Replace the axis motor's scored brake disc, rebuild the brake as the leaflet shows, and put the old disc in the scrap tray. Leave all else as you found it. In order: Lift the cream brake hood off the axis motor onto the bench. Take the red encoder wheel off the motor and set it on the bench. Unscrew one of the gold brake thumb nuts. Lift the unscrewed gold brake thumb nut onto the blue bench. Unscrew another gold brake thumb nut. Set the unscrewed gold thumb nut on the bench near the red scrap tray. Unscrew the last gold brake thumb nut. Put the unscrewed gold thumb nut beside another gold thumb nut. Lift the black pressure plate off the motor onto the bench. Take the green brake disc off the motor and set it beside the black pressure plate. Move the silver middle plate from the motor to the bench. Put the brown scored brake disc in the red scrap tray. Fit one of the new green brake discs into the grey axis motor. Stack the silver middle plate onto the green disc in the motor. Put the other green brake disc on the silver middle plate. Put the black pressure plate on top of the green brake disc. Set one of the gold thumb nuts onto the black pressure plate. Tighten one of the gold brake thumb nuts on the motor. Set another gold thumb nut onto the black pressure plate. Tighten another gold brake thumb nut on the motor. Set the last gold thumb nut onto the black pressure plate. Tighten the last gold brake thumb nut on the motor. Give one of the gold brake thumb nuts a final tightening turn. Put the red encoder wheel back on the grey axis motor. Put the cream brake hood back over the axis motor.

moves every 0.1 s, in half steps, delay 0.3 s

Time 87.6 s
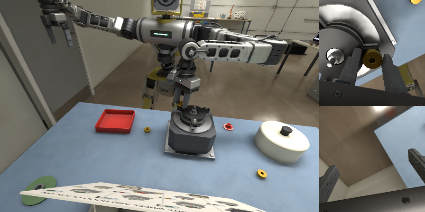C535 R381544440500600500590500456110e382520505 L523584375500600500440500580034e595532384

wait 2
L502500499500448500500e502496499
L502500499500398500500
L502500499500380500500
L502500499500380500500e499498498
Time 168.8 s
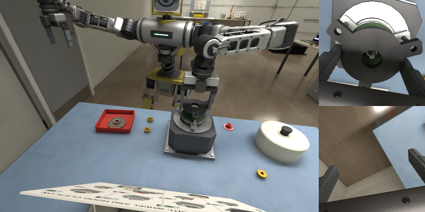C535 R382544438500600500590500457110e382521503 L535581366500600500599500487091e602520391

L501522502
L500520500
L500514500
L500506500
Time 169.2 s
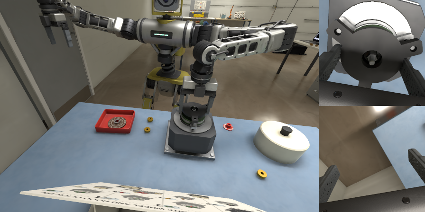C535 R382544438500600500590500457110e382521503 L535585366500600500599500487091e602521390

hold
hold
L500502500500500500519
hold
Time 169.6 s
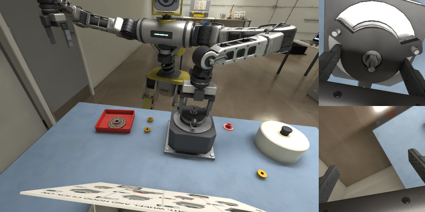C535 R382544438500600500590500457110e382521503 L535588366500600500599500487091e602523390

hold
hold
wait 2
L500464500
L503428498500500500460
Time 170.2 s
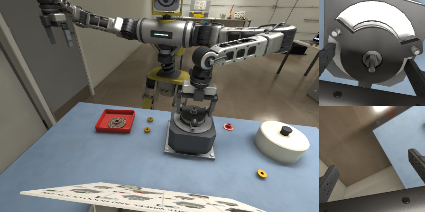C535 R382544438500600500590500457110e382521503 L535588366500600500599500487110e602523390

L522420486500494500460e515474516
L545436471500486500460e521480522
L568464454500478500474
L584490443500472500500
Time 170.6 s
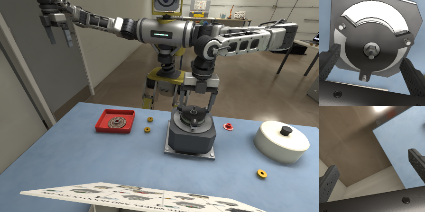C535 R382544438500600500590500457110e382521503 L535579365500600500599500487080e602521391

L590504437500470500500
L592510436500470500500
L588524441500468500500
L583542444499468498500
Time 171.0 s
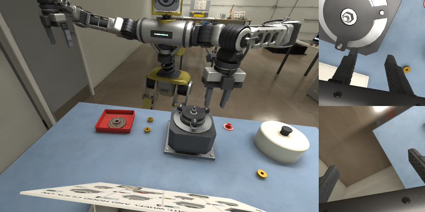C535 R382544438500600500590500457110e382521503 L551572354499600500600501505044e609520396

L576560448499470498500e503512501
L568572454500470500500e498510497
L562580455500470500500
L558584457499470498500
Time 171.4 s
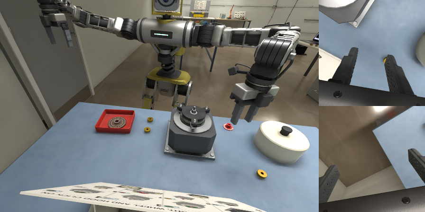C535 R382544438500600500590500457110e382521503 L567577343499600500597501526044e612524399

L558584457499470498500
L558584460499470498500
L548578464497474499500
L538568471498480501500
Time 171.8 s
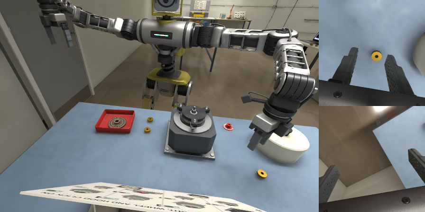C535 R382544438500600500590500457110e382521502 L583596332500600501587500550044e611527397

L521540484498488501500
hold
L499500498499500498500
hold
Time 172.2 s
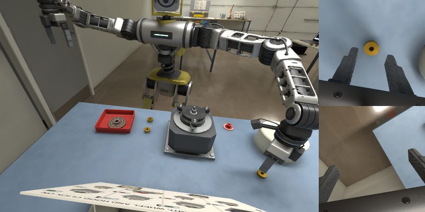C535 R382544438500600500590500457110e382521502 L593612325499600501577500564044e605533392

hold
hold
hold
L500518500
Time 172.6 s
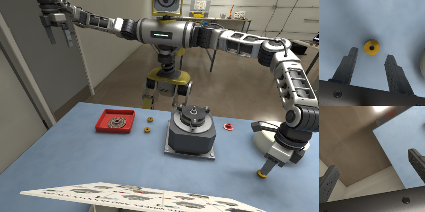C535 R382544438500600500590500457110e382521502 L593612324500600500576500565044e605534391

L500538500
L500540500
L500532500
L500528500
L499526498
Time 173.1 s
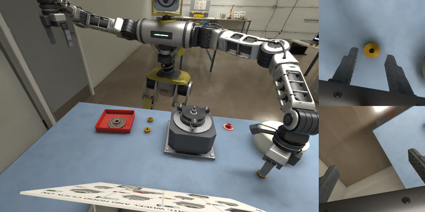C535 R382544438500600500590500457110e382521502 L593616324500600500576500564044e604536391

L500516500
hold
hold
hold
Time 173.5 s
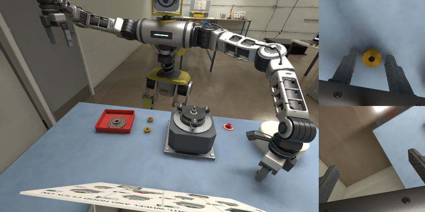C535 R382544438500600500590500457110e382521502 L593623324500600500576500564044e602539390

L499500498500500500476
hold
L500500500
hold
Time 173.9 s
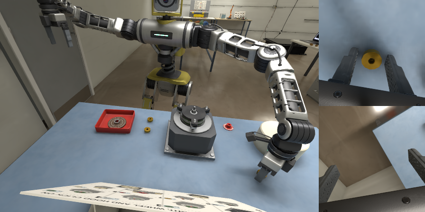C535 R382544438500600500590500457110e382521502 L593624324500600500576500564044e602539390

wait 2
L500468500e507478503
L500436500
L500422500
L501430502
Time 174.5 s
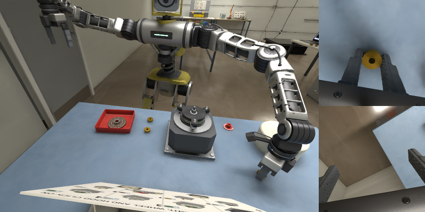C535 R382544438500600500590500457110e382521502 L593623324500600500577500564029e602540390

L503458501
L500486500
hold
hold
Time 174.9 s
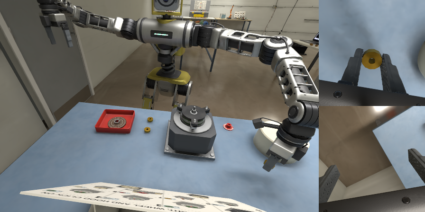C535 R382544438500600500590500457110e382521503 L593608324500600500576500564029e605533392

L478476510500490500500
L455452519500480500500
L440436525500474500500
L433432529501470502500e509470511
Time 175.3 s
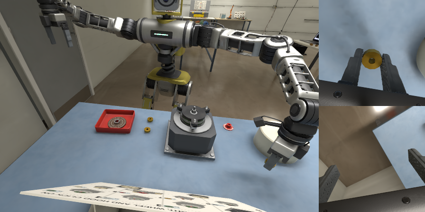C535 R382544438500600500590500457110e382521503 L593607324500600500576500565029e606532392

L430430529501468502500
L429428530501468502500
L428430532502468499500
L425434532502468499500
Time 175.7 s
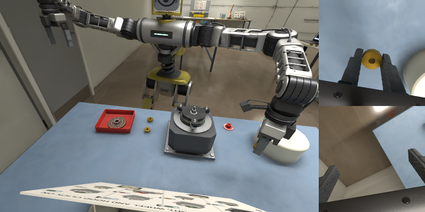C535 R382544438500600500590500457110e382520503 L579593330500600500561501579029e609527395

L421444532501468502500
L416454536501468502500e481474489
L411468539500468500500e472474482
L406482539500468500500e466482477
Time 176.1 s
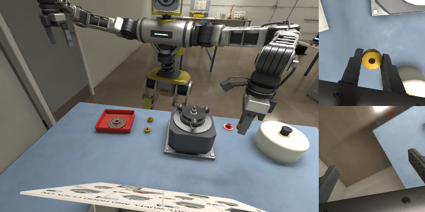C535 R382544438500600500590500457110e382520503 L566580336500600500543500590029e608522395

L406494539501468502500e462484475
L411506539501470502500e457484473
L438532526500478500500
L468554513500488500500
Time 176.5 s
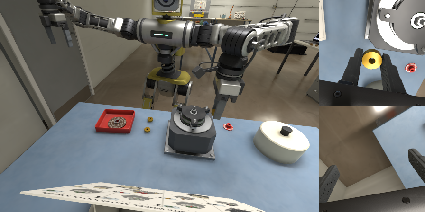C535 R382544438500600500590500457110e382521503 L544572346500600500517500599029e602517391

L491542504501496502500
L498514501
hold
hold
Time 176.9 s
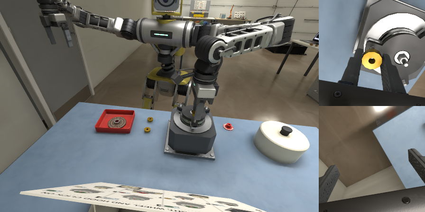C535 R382544438500600500590500457110e382521503 L533580351500600500504500600029e595517387

L502508499
L502518499
L500522500
L500520500
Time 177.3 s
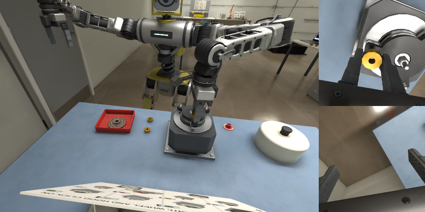C535 R382544438500600500590500457110e382521503 L532580351500600500504500600029e595517387

L500512500
hold
hold
L499504498500550500500
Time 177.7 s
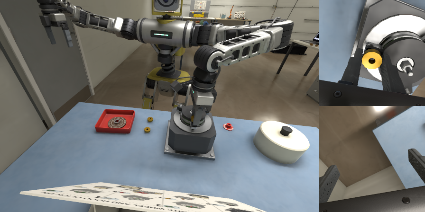C535 R382544438500600500590500457110e382521503 L533585351500600500504500600029e595519386

L499504498500600500500e500500500
L499504498498618501500
L500504500498620501500
L500504500500620500500
L500504500500620500500e500500500
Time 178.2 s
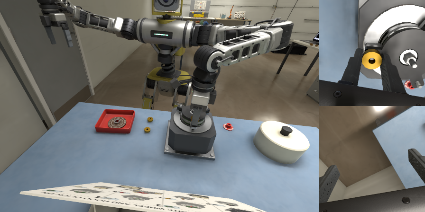C535 R382544438500600500590500457110e382521503 L533585351500600500539500592029e595519386

L500504500498622501500
L500504500498622501500
L500504500500620500500
L500504500500620500500e499506498
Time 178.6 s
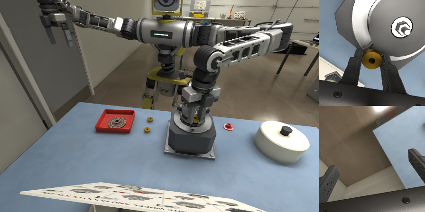C535 R382544438500600500590500457110e382521503 L533585351500600500596500528029e595520386

L500504500500622500500
L500504500500622500500e500500500
L500504500498620501500
L500504500498620501500
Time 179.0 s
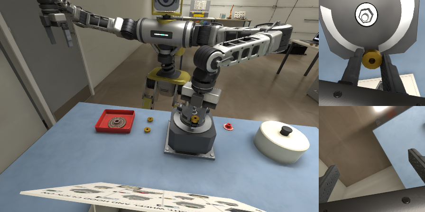C535 R382544438500600500590500457110e382521503 L532585351500600500582500443029e595522386

L502504499500622500500e499506498
L502504499499622498500
L502504499497620499500
L502504499498620501500e500502500
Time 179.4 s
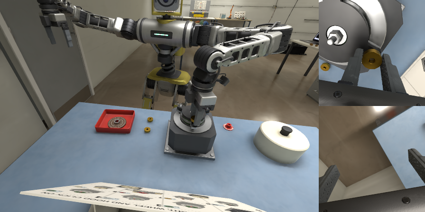C535 R382544438500600500590500457110e382521503 L532585351499600500518500402029e596523386

L502504499498622501500
L502504499498622501500
L502502499498620501500e500500500
L502502499498620501500
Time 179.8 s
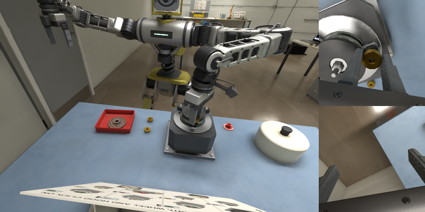C535 R382544438500600500590500457110e382521503 L532585351500600501426500433029e595523386

L501502497498622501500
L501502497498612501514
L501502497498570501510
hold
